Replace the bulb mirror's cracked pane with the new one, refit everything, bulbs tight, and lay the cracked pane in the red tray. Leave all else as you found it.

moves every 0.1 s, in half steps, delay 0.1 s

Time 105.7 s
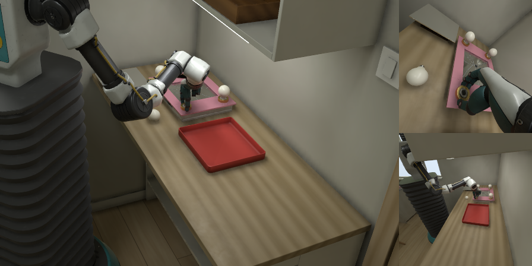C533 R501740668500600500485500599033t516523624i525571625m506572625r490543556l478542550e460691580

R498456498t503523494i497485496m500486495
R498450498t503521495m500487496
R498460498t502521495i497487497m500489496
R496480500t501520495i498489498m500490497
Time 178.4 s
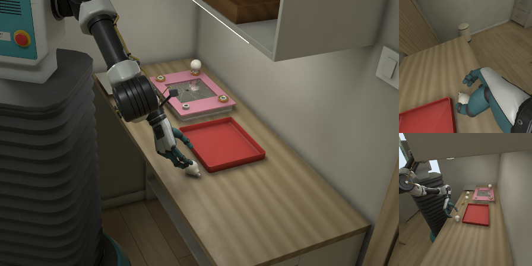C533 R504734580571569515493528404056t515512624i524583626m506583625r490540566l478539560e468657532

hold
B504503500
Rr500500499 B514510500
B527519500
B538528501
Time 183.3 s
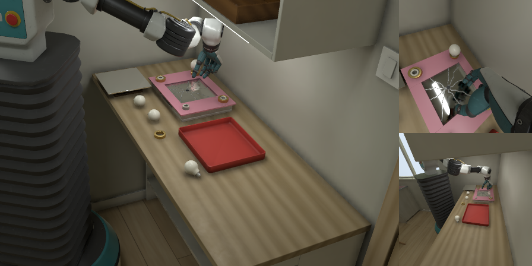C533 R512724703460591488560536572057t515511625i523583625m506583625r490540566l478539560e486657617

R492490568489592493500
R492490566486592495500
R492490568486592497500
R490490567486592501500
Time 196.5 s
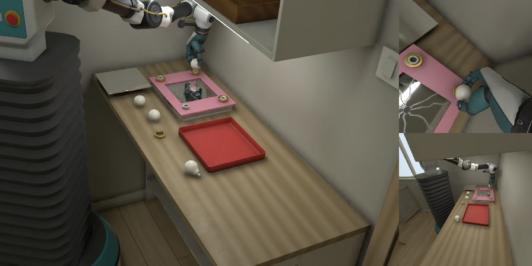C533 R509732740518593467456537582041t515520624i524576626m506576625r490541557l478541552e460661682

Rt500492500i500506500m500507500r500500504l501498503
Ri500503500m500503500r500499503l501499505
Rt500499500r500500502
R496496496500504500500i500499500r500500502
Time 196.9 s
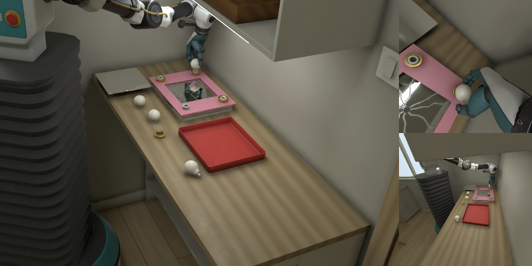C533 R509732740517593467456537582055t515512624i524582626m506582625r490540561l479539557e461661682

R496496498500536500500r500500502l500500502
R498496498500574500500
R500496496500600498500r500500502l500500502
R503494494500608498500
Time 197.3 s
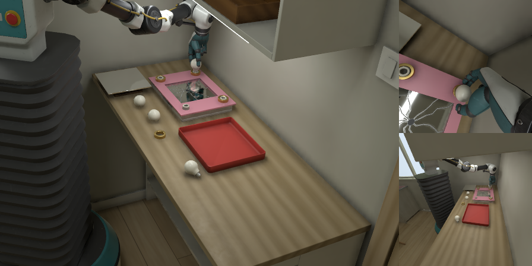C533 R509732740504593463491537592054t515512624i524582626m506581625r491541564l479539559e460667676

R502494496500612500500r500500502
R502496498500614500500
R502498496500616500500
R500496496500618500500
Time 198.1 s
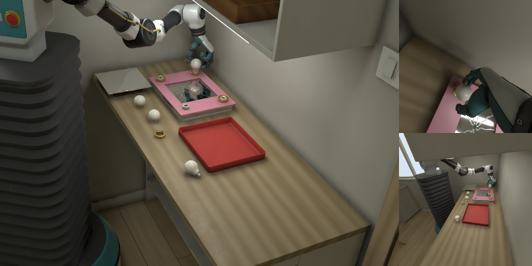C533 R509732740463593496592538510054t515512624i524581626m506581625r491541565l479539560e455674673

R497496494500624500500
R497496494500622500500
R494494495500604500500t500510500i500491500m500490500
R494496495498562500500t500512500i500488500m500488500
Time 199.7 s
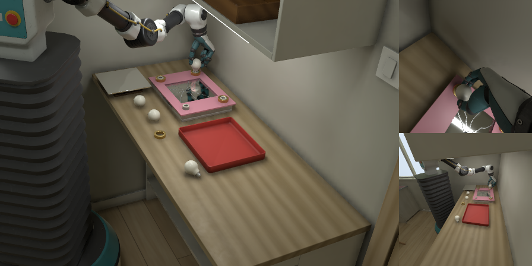C533 R509732740473592473566538564035t515523624i524573626m506573626r490540558l479540553e458673672

R490494501500382500500
R490494499502384500500
R490494499502382500500r499501499l500501499
R490494497500386500500
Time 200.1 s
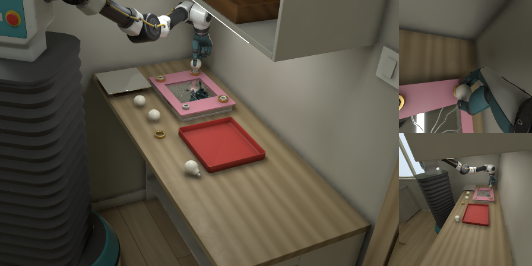C533 R509732740499593462502538593035t515523624i524573626m506573626r490541557l478541552e460668675

R490494495500390500500t501519495i499489497m500489496
R492494495500426500500t500507499i500496499m500496499r501500500
Rt500499500i500501500m500501500l500499501
Rt500498500i500504500m500503500
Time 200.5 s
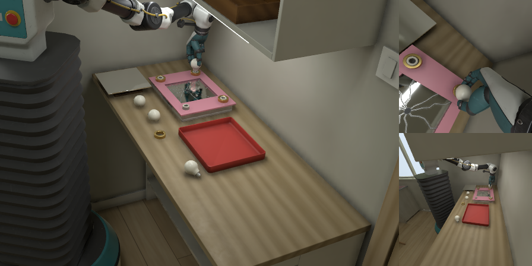C533 R509732740518593467456538581037t515521624i524573625m506573626r491542556l478542551e460661681

Rt500496500i500505500m500505500
Rt500491500i500509500m500509500r500498503l500500502
Ri500506500m500506500r499499506l500500503
Rt500495500i500503500l501499503
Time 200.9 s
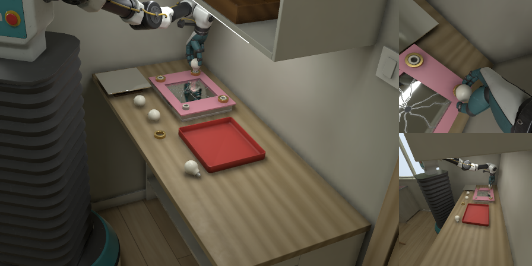C533 R509732740518593467456538581053t515513624i524581625m506582626r491540559l478541554e460661681

Rr499500503l500499502
Rr500500502l501498503
R494492495r500500502
R495492493r500500502l501499503
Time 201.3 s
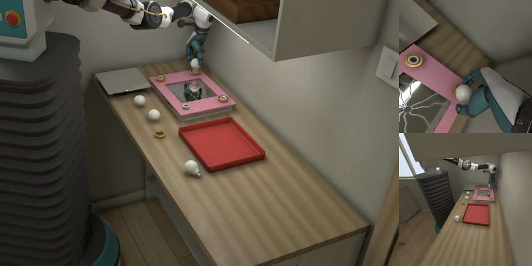C533 R509732740518593467456538581055t515512624i524582625m506582626r490540563l479539557e460661681

Rr500500502
Rr500500502
hold
hold
R500496500500544500500
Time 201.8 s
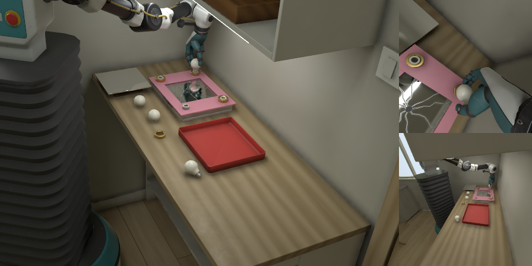C533 R509731739518593467456538581055t515512624i524582625m506582626r490540566l479539559e460663680

R502496500500586500500l500500501
R504496498500614500500
R504496496502616500500
R502496496502618498500
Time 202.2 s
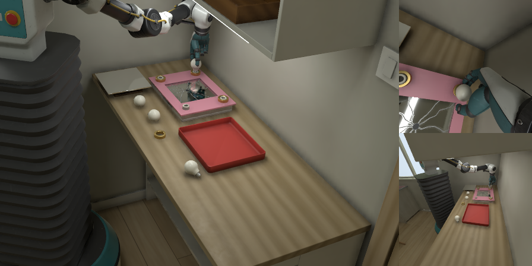C533 R509731740498592462505538592055t515512624i524582625m506582626r490540566l479539560e460669674

R502496496500616498500
R500496496500618500500
R500496496500620500500
R499498494500622500500
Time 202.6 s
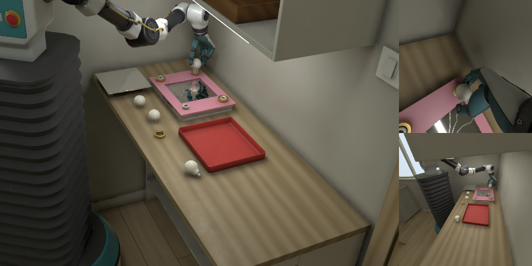C533 R509731739472593475569538562055t515512624i524582625m506582626r490540566l479539560e458674671

R499496494500624500500
R499494492500622500500
R497494492500622500500
R497496492500622500500
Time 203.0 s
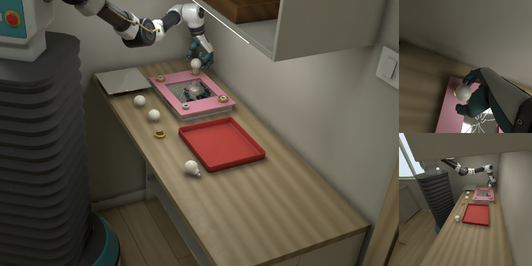C533 R509731740462592503592538493055t515512624i524582625m506582626r490540566l479539560e455673674

R497496494498622500500t500503500i500498500m500497500
R494496495498590500500t500512500i500488500m500488500
Rt500512500i500488500m500488500
Rt500507500i500492500m500492500
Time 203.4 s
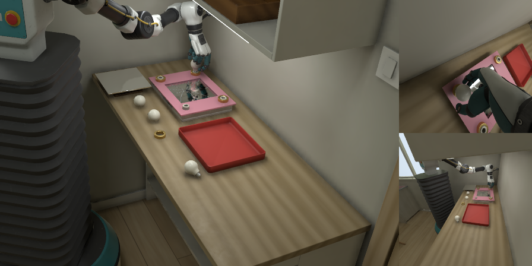C533 R509732740473593526566538435042t515518624i524576626m506575626r490540566l479539560e453669680

R496494498502496500500t501502499i499499499m500499498r500500499l500501499
R496494500502466500500t502512497i498495498m500496497r500500497l501500498
R498494502500422500500t502522494i498490497m500491496l501500497
R500494504500390498500t501520495r500500497l501500497
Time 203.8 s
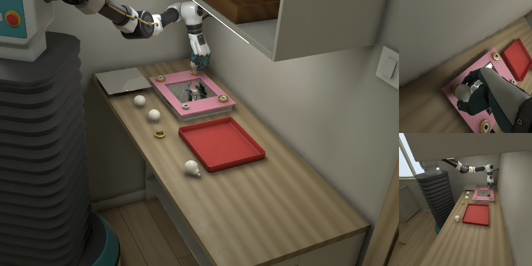C533 R509732740470592523573538444036t516523624i524575625m506574625r490540564l479539558e454671678

R500494504500378498500t500521494i499485497m500487496r500500497
R500494504502378500500m500486496r500500497l501500497
R497494506500378500500r500500497l500500498
R495494506500376500500r500500497l500500498
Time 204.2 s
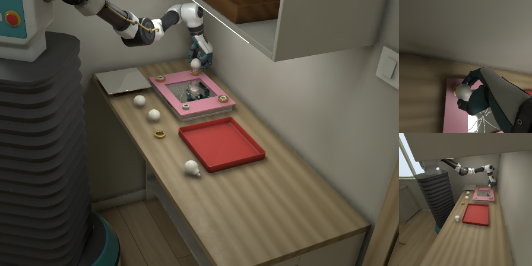C533 R509732739462592495592538513035t515524624i524574625m506573625r490540561l479539555e456674673

R492494503502378500500m500488496r500501497l500500498
R492494503502378500500
R490494501502382500500
R490494501500384500500r499501498l500501499
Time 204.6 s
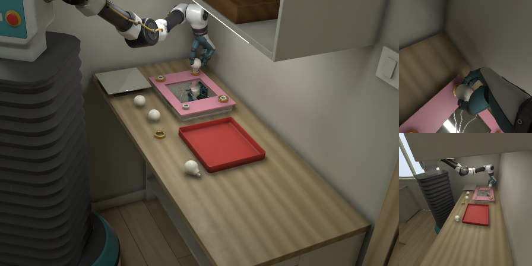C533 R509732740478593469553538576035t515524624i524574625m505573625r490541558l479539553e459672672

R490494499502384500500
R490494497502384500500
R490494495502386500500
R490494495500404500500t501513497i499492499m500492498r500501500l500501500
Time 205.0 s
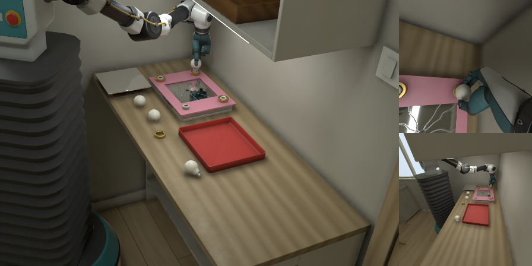C533 R509731740506593463486537592035t514523624i524574625m505573625r490542556l479540552e460665678

R492494495500444500500t500502500i500499500m500499500r501500500l501500500
Rt500498500i500502500m500502500r500499500l500499500
Rt500497500i500504500m500504500r500499500l500499500
Rt500492500i500508500m500508500r500500501l500500501
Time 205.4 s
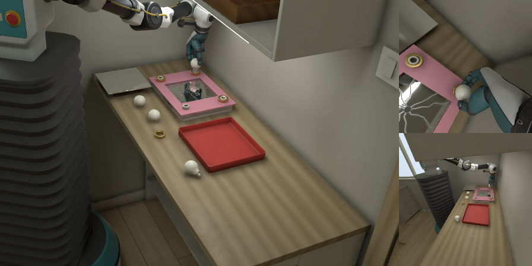C533 R509731740518593467456538581039t514521624i524575625m505574625r490541557l478540552e460662681

Rt501491500m501509500r500498503l500500502
Ri500503500m501505500r500499506l500500504
R496494498500504500500t501497500m501501500
R498494498500534500500r500500503
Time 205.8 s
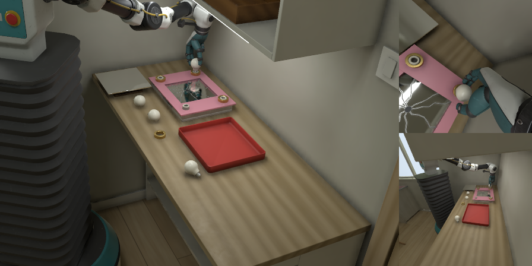C533 R509731740518593467456537582054t515513624i524582625m506583625r490539561l478540555e460662681

R502496498500572500500i499500500r500500502l501500502
R504496496500604498500r500500502
R504494496500612498500r500500502
R500496496500616500500r500500502l500500502
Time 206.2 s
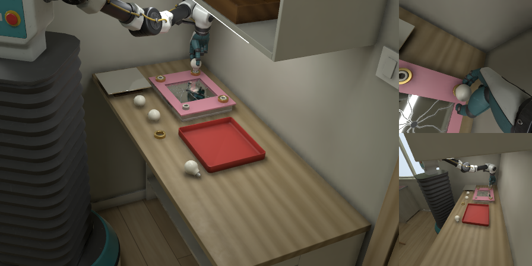C533 R509731740500593462500538593054t515512624i523581625m506582625r490540564l479539557e460669674

R500496498502616500500
R500496496500616500500r500501501
R501496494500618500500l500500501
R501496494500622500500
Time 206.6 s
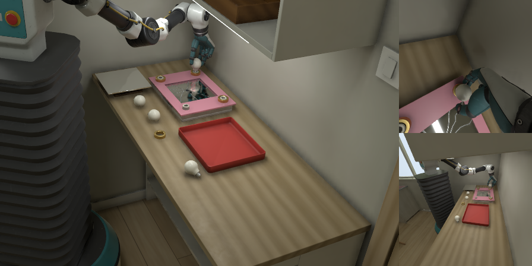C533 R509731739473593473564538566054t515512624i523581625m506582625r490540566l478539559e458674671

R499496494500624498500
R499496494500624500500
R497496494500622500500
R497496494500622500500
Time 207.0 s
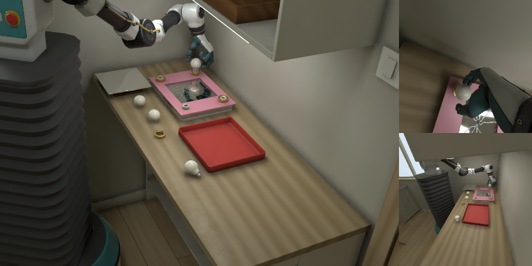C533 R509731740462593501593538498054t515512624i523581625m506582625r490540566l478539559e455674674

R497496492498620500500
R495496493500600500500t500511500i500489500m500489500
R496494496500558500500t500513500i500488500m500488500
Ri500488500m500488500
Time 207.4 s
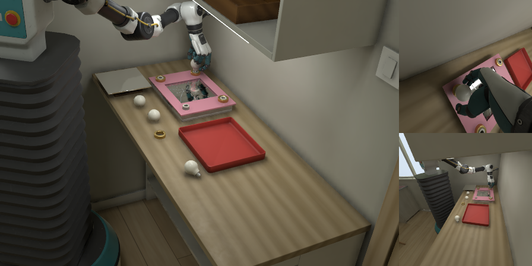C533 R509731740472593526568538437044t515517624i523576625m506577625r490540566l478539559e453669680

R498494498500500500500t500501500i500500499m500501499
R496494500500476500500t501509498i499497499m500498498r500500498l501500498
R498494502500434500500t502520495i499493498m499493497r500500497
R500494502500398500500t502521495i499489498m499490497l501500497
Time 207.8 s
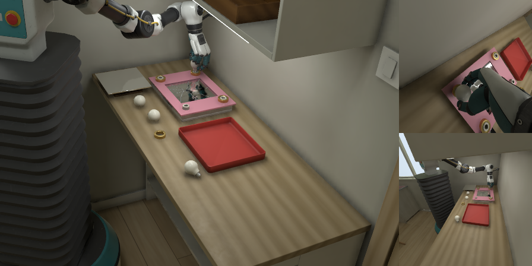C533 R509731740471593524571538441037t515522624i524575625m506575625r490540565l479539558e454670679

R500494504500380498500t502522494i499484497m500486496r500500497
R500494504502378498500m500486496r500500497l500500498
R498494504502378500500l500500498
R495494506500378500500t501522494r500500497l500501498
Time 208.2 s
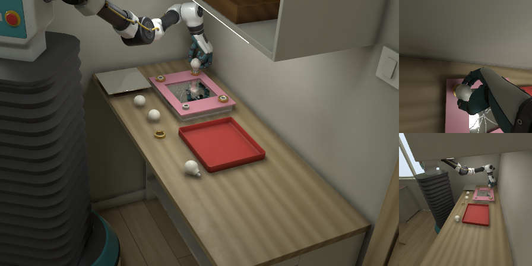C533 R509731740462593497592538508035t516523624i524574625m506573625r490540561l479540556e456674672

R493494505500378500500l500501498
R492494503500378500500
R492494501502382500500r500501498l500501498
R490494501502382498500
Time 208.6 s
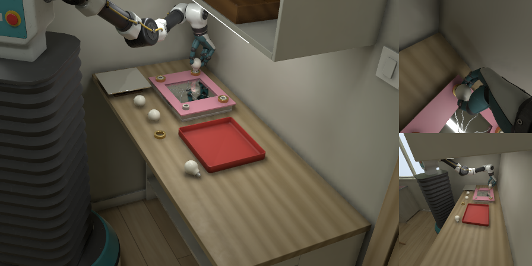C533 R509731740476592470558538572035t515523624i524574625m506573625r490540559l479541553e459672672

R490494499502384500500
R490494497500384500500r499501498l500501499
R490494495500386500500
R490494495502394500500t502517496i499489498m500490498r500501499
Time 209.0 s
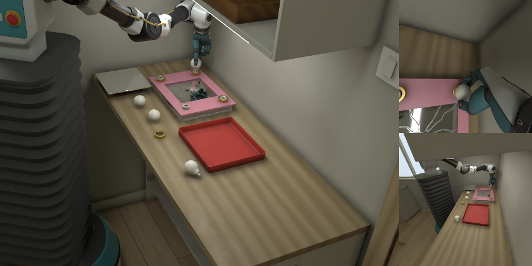C533 R509731740503593462491538592035t514523624i524573625m506573625r490542557l478542552e460666677

R492494495502430500500t501506499i500496499m500497499r500500501l500499500
Rt500499500i500501500m500501500r501499501l500499501
Rt499497500i500503500m500503500
Rt500496500i500505500m500505500
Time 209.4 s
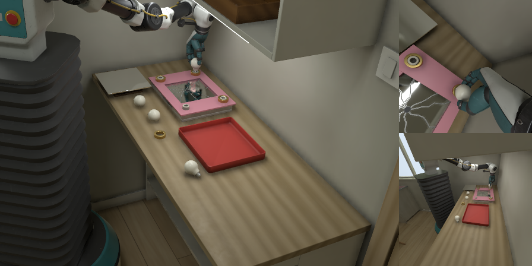C533 R509731740518593467456537582038t515521624i524575625m506574625r490541557l478541552e461662680

Rt500490500i500509500m500509500r500499502l500500502
Ri500505500m500506500r499499506l500500503
Rt500495500m500503500l501498505
R498496498500510500500l501499503
